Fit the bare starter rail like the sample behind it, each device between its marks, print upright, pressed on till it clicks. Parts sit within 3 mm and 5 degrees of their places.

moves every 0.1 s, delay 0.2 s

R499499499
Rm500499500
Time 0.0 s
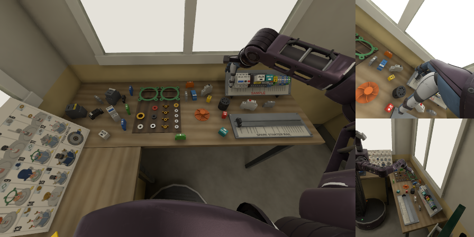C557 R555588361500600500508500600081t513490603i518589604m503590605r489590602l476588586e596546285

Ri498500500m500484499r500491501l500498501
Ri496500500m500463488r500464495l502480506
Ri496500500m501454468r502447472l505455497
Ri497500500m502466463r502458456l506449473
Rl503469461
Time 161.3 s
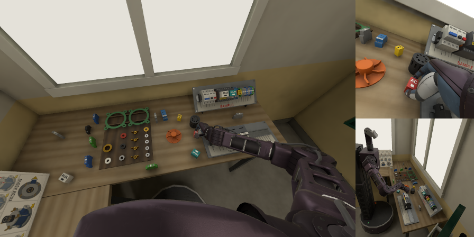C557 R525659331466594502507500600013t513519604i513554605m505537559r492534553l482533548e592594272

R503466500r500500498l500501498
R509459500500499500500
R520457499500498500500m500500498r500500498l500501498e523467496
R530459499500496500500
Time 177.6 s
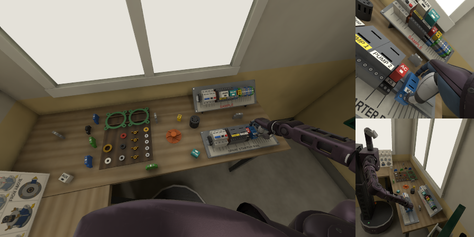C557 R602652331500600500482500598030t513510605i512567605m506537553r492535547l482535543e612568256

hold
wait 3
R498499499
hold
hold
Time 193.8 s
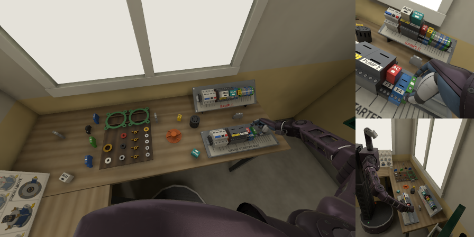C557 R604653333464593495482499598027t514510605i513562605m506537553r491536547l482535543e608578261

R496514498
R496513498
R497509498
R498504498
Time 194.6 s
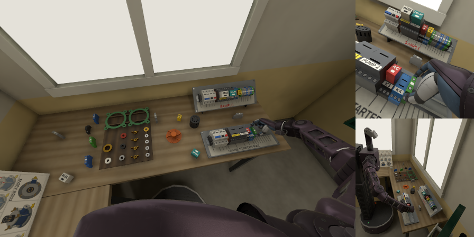C557 R604653333464593494482499598027t514510605i513562605m506537553r491536547l482535543e607579259

hold
hold
hold
hold
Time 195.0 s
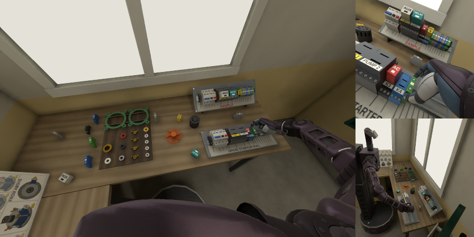C557 R603653332464593494482500598027t513510605i513563605m506537553r491536547l482535543e607578258

hold
R499499500t501507500i501494499
Rt500499500i500501500
Rt500497500i500502500
R499497500t500496500i500504500
R499488500t500490499i500513500m500499502r500500501l500500501
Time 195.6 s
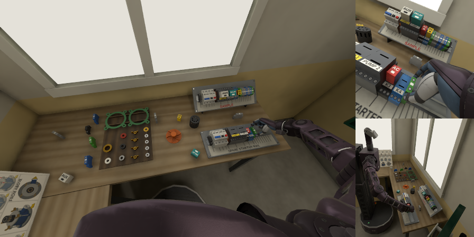C557 R603653332464593494482500598026t513510605i513561605m506537553r491536547l482535543e607578259

R498476499t500489499i500516500m500500505r501497503l501498502
R493463500t500494500m500500505r500499505l500499504
R485457502m500500505r500499503l500499503
R469462505500499499500m500500505r500500502
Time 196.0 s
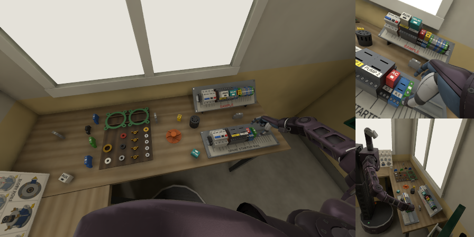C557 R603647332464593494482500598043t513500604i513575605m506537556r492534549l482533544e609576257

R455473508t500501500r500500502l500500501
R446487510500499499500l501500501
R442497511500499498500r500500502l501500501e496494516
R440504511r500500502l500500501
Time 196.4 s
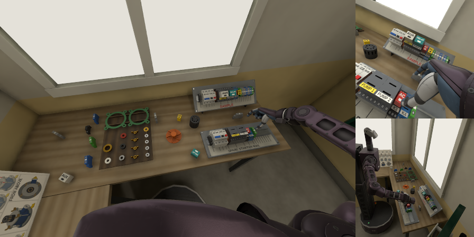C557 R590633335466594494481500598044t513500604i513578605m506537562r492534553l482533547e613567254

R440506511500499498500l500500501
R440507511500499498500r500500502l500500501
R441507511501499498500r500500501l500500501
R441507510501500498500l500500501
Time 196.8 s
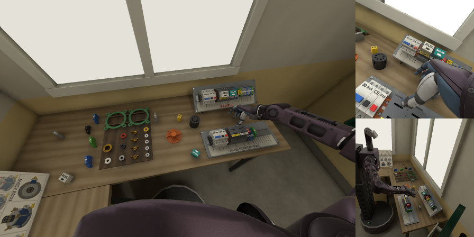C557 R567635339469595493480500598044t513501604i513578605m506537562r492534555l482533548e610566262

R441507510501500497500
R442507511501499497500l501500501
R441507511501499497500
R441508510501499497500e466518530
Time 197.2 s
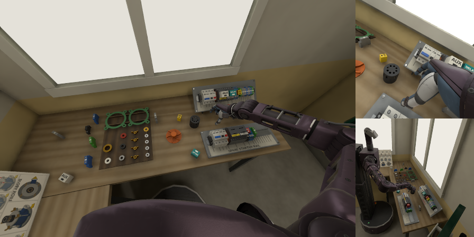C557 R544638344472596494479500598044t513501604i513578605m506537562r492534555l482533550e602571274

R441507511501499497500e463515530
R442507511501499497500
R442507510
R442507510501500498500
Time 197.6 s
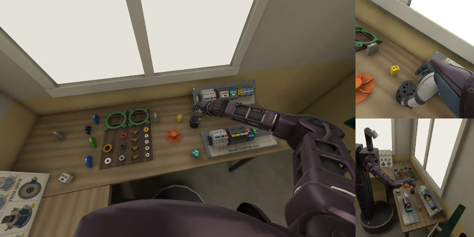C557 R521641348476597494477500597044t513501604i513578605m506537562r492534556l482533550e589578286

R442507510501499497500
R442508510501499497500e447508520
R441507510501499497500e444505517
R442507510e442504514
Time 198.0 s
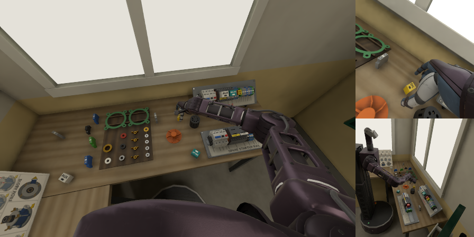C557 R498644353479598495476500597044t513501604i513578605m506537562r492534556l482533550e571585295

R444507509501499498500
R450506508
R459505507501500499500
R474507504
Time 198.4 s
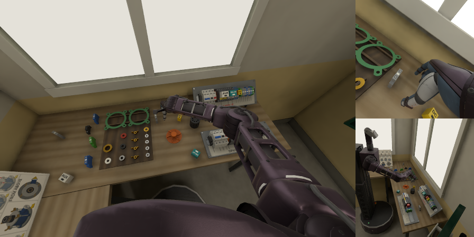C557 R476647357482598495475500597044t513501604i513578605m506537562r492534556l482533550e548586301

R486509502501500499500
R495507501
R498503500
hold
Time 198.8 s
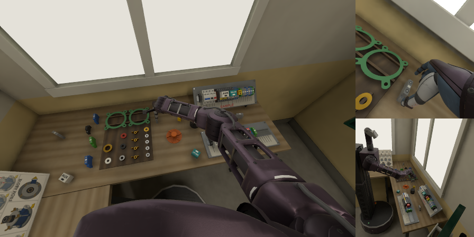C557 R467651359483599495475500597044t513501604i513578605m506537562r492534556l482533550e534587300

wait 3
R500500499
hold
R500500499
hold
hold
R501506499
R501512499
R500514499
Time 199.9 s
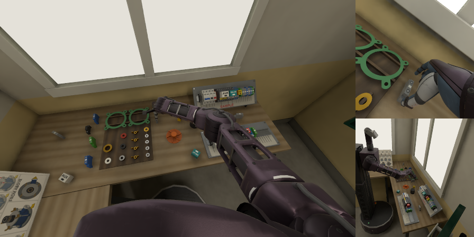C557 R467651359483599496475500597044t513501604i513578605m506537562r492534556l482533550e533588300

R500510499
R500506499
hold
hold
